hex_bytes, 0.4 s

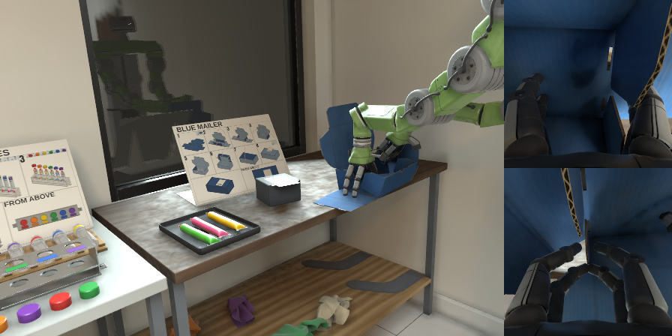R 492 348 1444, -38 82 43, -75 0 -66, 17, tips 18 -16 146, 18 16 147, -18 5 144, -18 -5 144. L 361 411 1276, -1 100 1, -71 0 -70, 126, tips 18 75 147, 18 -74 146, -18 -74 147, -18 74 147. Base. Camera 426, -2 24 97, 100 7 0

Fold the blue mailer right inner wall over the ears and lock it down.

88E7FE7E081A7C981CDE98008008008008008008007AB7E680081B7DE8048007FD80080080010780B80D7F08008008008007F37EE800800800800800800
